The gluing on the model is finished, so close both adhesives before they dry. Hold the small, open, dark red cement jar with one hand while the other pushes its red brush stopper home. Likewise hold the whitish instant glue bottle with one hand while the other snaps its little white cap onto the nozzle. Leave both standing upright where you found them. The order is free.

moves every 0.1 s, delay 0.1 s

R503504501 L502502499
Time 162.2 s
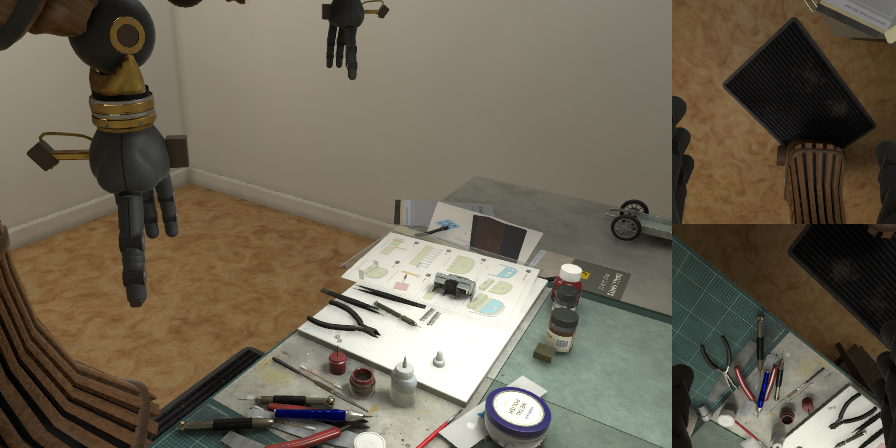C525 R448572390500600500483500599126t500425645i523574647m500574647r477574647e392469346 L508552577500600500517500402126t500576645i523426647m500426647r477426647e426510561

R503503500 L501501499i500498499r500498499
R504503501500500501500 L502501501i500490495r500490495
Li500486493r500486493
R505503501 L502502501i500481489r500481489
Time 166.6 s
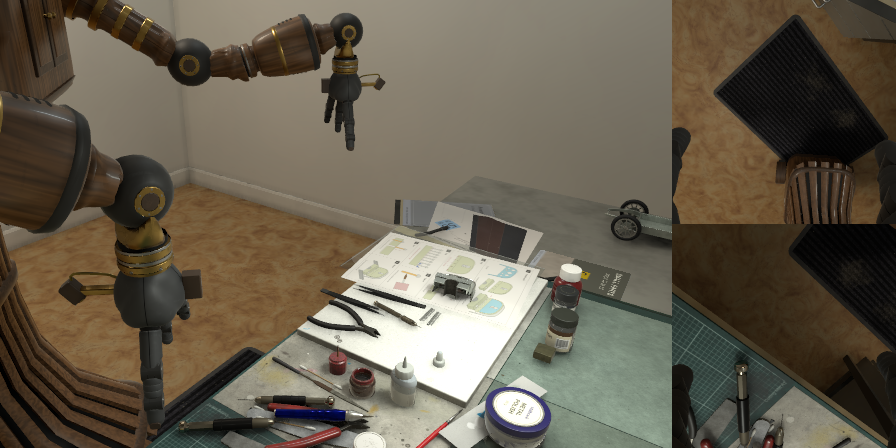C525 R448612390500600500483500599126t500424645i523602629m500574647r477602629e389512346 L508592577500600500517500402126t500576645i523398629m500426647r477398629e426550561

R513501500500507501500t500511500m500489500 L503500491498503496500t500489500m500512500
R519501500500510500500t500510499m500490499 L503500485497505493500t500490499m500511499
R525500500500513500500t500508499m500489499 L505500479495508490500t500493500m500511500
R528500502500516500500t500506500m500489500 L506500475494510488500t500494500m500512500
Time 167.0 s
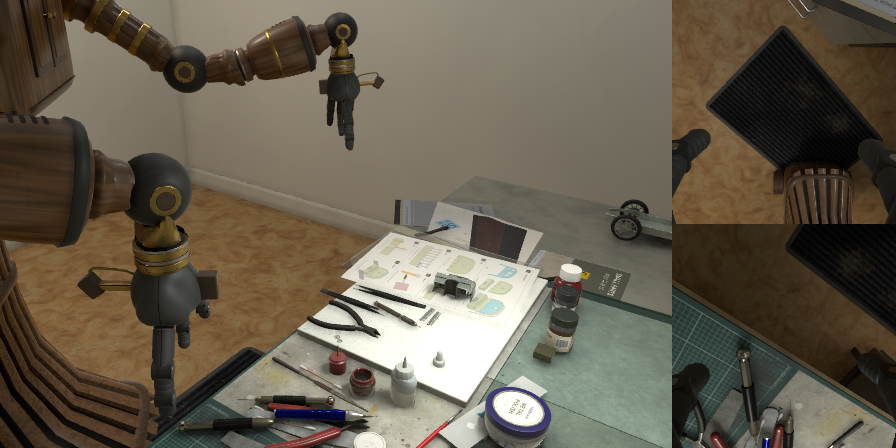C525 R454611390499600501495499600103t500438645i523602629m500559647r477602629e383527349 L508591572509600496510495401103t500562645i523398629m500442647r477398629e424553560

R528500502499516500500t500506500m500488500 L506499474494511487500t500494500m500512500
R528499501499516500500t500507500m500487500 L506499474494511486500t500493499m500512500
R528498501500516500500t500508500m500488500 L506499473493510486500t500492499m500512500
R528499501500515500500t500509500m500488500 L506500473493510487500t500492499m500512500
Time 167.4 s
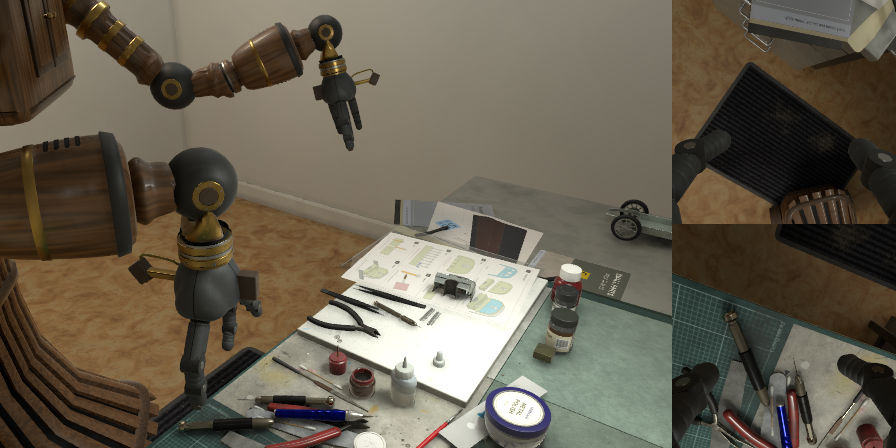C525 R466610390499600501520499598081t500445645i523602629m500544646r477602629e386548359 L511590560527595483492485401081t500555645i523398629m500456647r477398629e417561556

R529499501500515500500t500509500m500488500 L507500474493510487500t500491500m500512500
R529499501500516500500t500509500m500488500 L507500474493511487500t500491500m500505500
R528499501500516500500t500509500m500495500 L506500474494511487500t500490500m500504500
R528499501500516500500t500509500m500496500 L506499474494510486500t500490500
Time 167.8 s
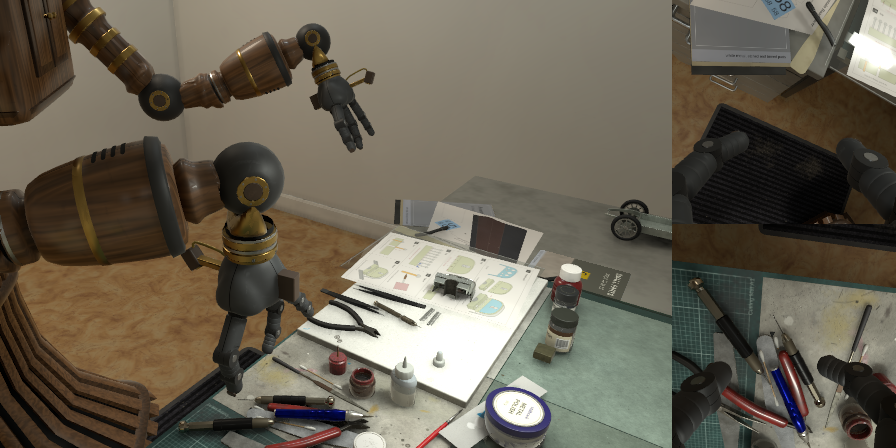C525 R478608391499600502544499590058t500454645i523602629m500530647r477602629e395558370 L513588548542585468472479406061t500546645i523398629m500467647r477398629e411567553

R528499501500516500500t500510500 L506499474493510486500t500489500m500502500
R528499501500515500500t500511500m500498500 L506500474493510487500t500496500m500508499
R528499501500515500500t500501499m500497499 L507500474493510487500m500501500
R528499501500516500500t500508498i500498502m500485496r500498502 L507500474493511486500t500497499m500504499
